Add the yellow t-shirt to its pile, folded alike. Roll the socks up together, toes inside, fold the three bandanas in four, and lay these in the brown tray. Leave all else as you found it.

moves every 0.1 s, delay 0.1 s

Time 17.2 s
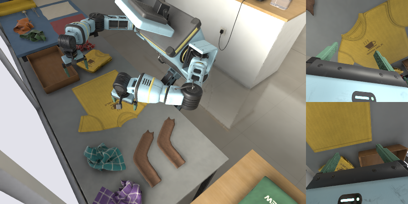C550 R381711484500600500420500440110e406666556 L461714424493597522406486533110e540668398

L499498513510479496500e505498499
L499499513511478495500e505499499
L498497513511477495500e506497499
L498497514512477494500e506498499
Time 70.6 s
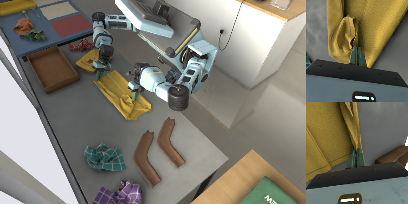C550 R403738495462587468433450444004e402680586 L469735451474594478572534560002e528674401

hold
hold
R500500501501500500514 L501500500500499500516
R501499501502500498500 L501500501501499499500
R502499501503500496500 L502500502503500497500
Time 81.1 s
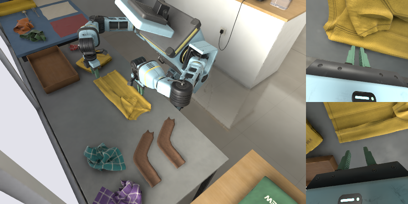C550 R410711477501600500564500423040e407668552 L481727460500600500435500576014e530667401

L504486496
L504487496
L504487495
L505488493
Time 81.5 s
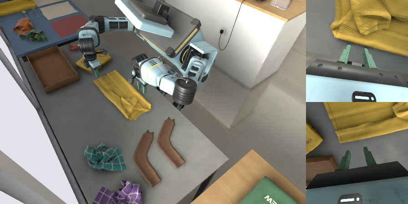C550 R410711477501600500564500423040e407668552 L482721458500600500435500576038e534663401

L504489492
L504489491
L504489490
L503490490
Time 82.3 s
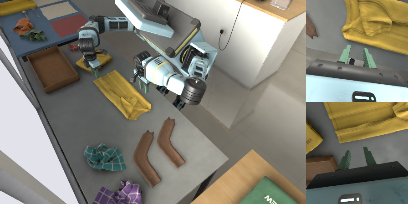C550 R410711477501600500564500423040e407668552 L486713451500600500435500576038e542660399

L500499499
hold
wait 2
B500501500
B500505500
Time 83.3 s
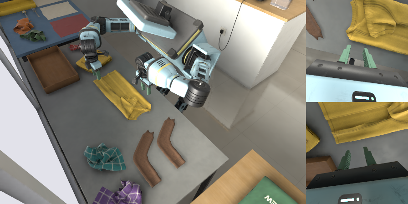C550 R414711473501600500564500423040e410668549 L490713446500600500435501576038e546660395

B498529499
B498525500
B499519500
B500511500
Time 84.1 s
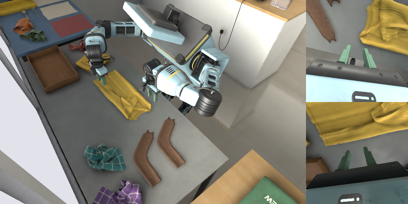C550 R422711462501600500564500423040e419668537 L498713435500600500435500576038e556660383

hold
hold
hold
R502500498
R505500495 L499500501
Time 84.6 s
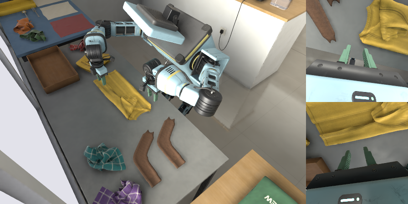C550 R422711462501600500564500423040e419668537 L498713435500600500435500576038e555660384

R510500491 L498500501
R514501487 L497501502
R519502483 L497502503
R522502480 L496502503
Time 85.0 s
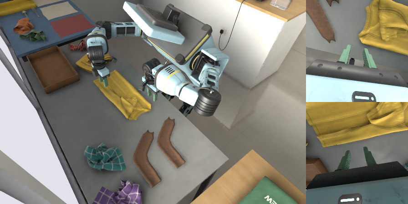C550 R426711459501600501564500423040e421668534 L498713436500600500435500576038e554660384

R523502478 L496503504
R523503478e512496478 L496504504
R523504479e511497479 L496504504
R522505479499500501500 L496505504
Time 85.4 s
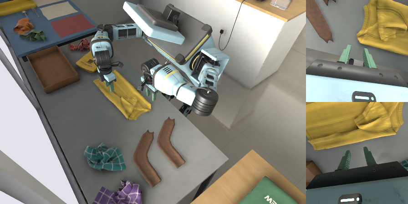C550 R436712449501600501564500423040e425668524 L496714437501600500435501576038e552661384

R521506480 L495506504
R520506480 L495506504
R520506480 L496507504
R519507481 L496507504
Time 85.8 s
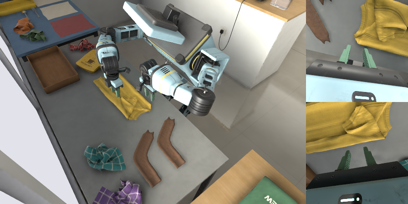C550 R446714441500600500564500423040e430668515 L494717439501600500435500576038e549661385

R518508482500499500500 L495507505
R518509482 L495508505
R517511482e515501483 L496510504
R516514483 L496511504
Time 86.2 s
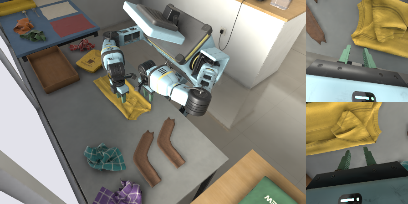C550 R454718433500600501565500424040e437670507 L492720441500600500435500576038e546663386

R515517484 L496513505
R513521485 L496515505
R511520488 L497513504
R509516491499500500500 L497511502
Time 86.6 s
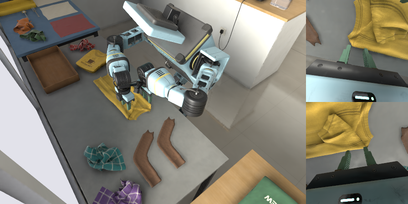C550 R461725426500600501565501424040e443673500 L490725443501600500435500576038e542665386

R506511494 L498507502
R503507496 L499504502
L499502501
hold
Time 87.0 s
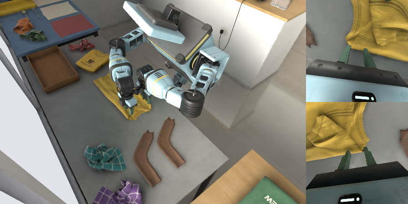C550 R464730423500600500565500424040e446676498 L489729444500600500435500576038e541667387

hold
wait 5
R500501500 L500501500
R500503500 L500503500
R500506500501500501500 L500507499
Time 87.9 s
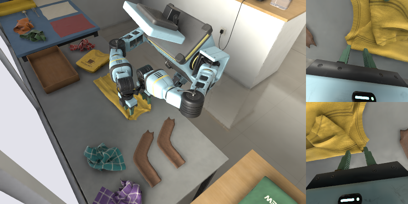C550 R464731423500600500565500424040e446677498 L489729444500600500435500576038e541667387

R500509500 L500510499
R500512500502500501500 L500512499
R499514500 L499513500
R500513500501500501500 L499512500500500501500
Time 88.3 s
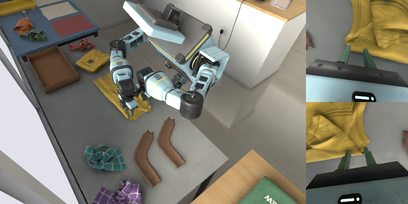C550 R464734423499600502564502424040e447678497 L489733444500600500435500576038e540670387

R500511500501500501500 L499511499e500501500
R500507500 L500508499
R500504500 L500504500
hold
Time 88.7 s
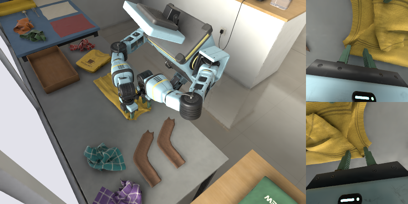C550 R464739423498600503564504424040e448681496 L489737443499600500435500576038e540671387

hold
hold
R500501500 L500501500
R500502500 L500502500
R500503500 L500503500
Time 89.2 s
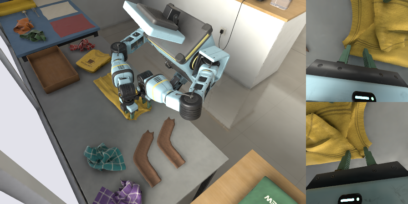C550 R464740423498600503564504424040e448681496 L489738444499600500435500576038e540671387

R500504500500500500497 L500503500
R500504500500500500508 L500503500
R500504500 L500504499
R500504500 L500504499
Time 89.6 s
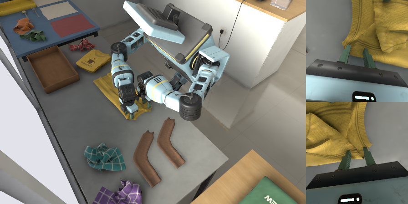C550 R464741423497600503564504424038e448682496 L489739444500600500435500576038e540672387

L500503500
L500504500
hold
R500504500 L500503499
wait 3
R500504499501500500495 L500503500499500499494
hold
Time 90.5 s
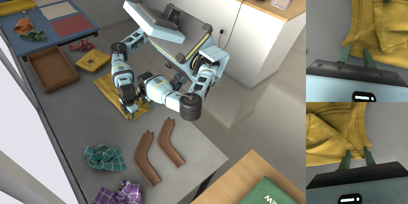C550 R464741423497600503564504424037e448682496 L489740444499600500435499576038e540673386

R500504500500500500500
hold
R499504500500500500493 L501503499500500500493
hold
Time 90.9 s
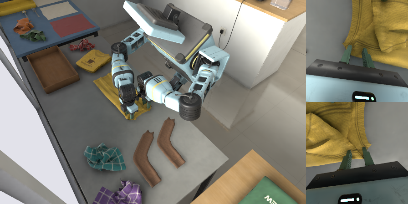C550 R464741423497600503564504424033e448682496 L489740444499600500435500576032e539673387

R500503500
hold
R500504500500500500493 L501503498500500499494
hold
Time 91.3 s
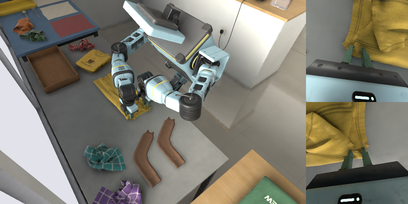C550 R464741423497600503564505424026e448682496 L489740444499600500435499576025e540673386

hold
L500504499
R500504499500500499493 L500503499499500499493
hold
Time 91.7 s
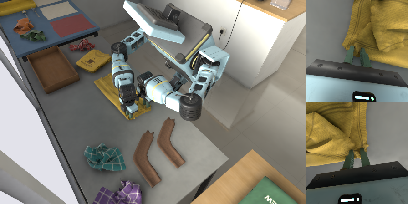C550 R463741423497600503564505423014e448682496 L489740444499600501435499576014e540673386

R501504499
L501504498
R501504499500499500493 L501504499500500500493
R501504500500499500493 L501503499500500500493
hold
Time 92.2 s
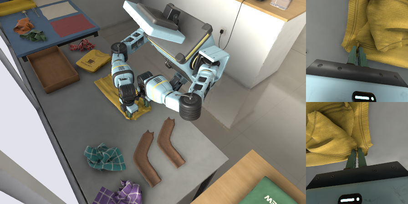C550 R464741423497600503564505424005e448682496 L488740444499600500435499576006e540673386

R500504500 L501504499
hold
L501503499499500499490
hold
L501504499500500499500
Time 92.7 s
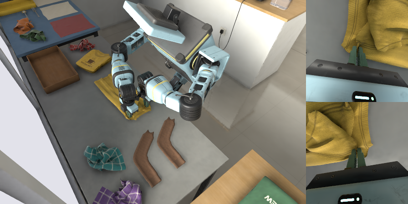C550 R464741423496600503565505424005e448682496 L489740444499600500435499576004e540673386

hold
hold
L500503499
hold
hold
L501504499
hold
hold
L500503499
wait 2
L501504499
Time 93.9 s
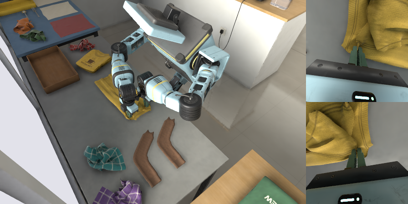C550 R464741423497600503565505424005e448682496 L489740444499600500436499576004e540673387

hold
hold
L500503499
hold
hold
hold
L501504499
hold
hold
L500503499
hold
hold
L501504499
hold
hold
hold
L500503499
hold
hold
L501504499
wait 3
